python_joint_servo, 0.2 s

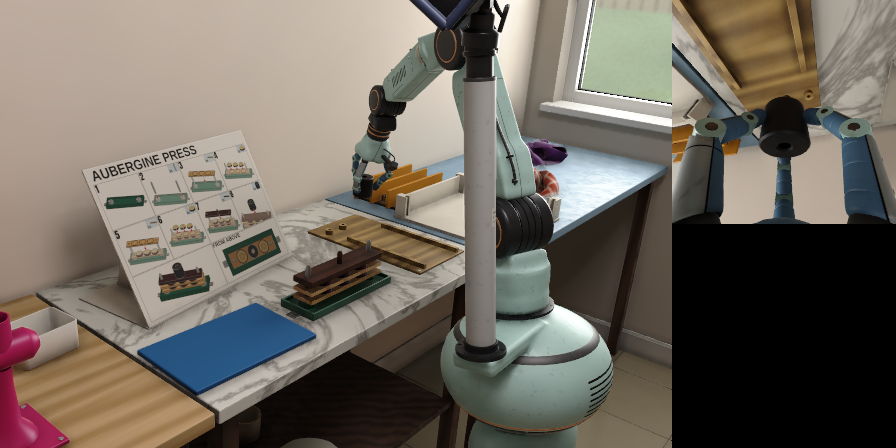R joints 23 17 102 8 36 -71, 506 -203 158, 30 -10 -95, 71 69 16, 47, tips 0 -31 146, 28 16 146, -28 16 146. Torso joints 274. Base. Camera -595 1218 721, 60 -72 -36, -75 -65 5
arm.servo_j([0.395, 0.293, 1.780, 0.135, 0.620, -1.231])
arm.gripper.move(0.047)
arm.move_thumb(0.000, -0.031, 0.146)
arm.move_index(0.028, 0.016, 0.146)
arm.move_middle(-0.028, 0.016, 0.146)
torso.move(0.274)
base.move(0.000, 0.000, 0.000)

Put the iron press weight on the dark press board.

arm.servo_j([0.336, 0.202, 1.914, 0.145, 0.587, -1.274])
arm.gripper.move(0.033)
arm.move_thumb(0.000, -0.004, 0.134)
arm.move_index(-0.004, -0.002, 0.127)
arm.move_middle(0.003, -0.002, 0.129)
